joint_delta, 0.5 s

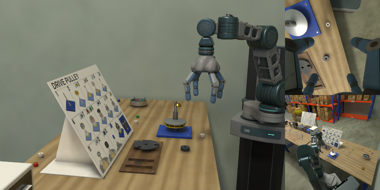R joints -33 57 17 73 54 90 -128, 510 -113 202, 0 0 -100, 65 76 0, 116, tips 0 -68 157, 67 0 158, 0 67 158, -67 0 158. Torso joints 535. Base. Camera 1741 346 473, -84 -50 -21, -52 86 1

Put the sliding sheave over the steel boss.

R486743538467451493346501t500499500i501500500m500501500r499500500 B500500500
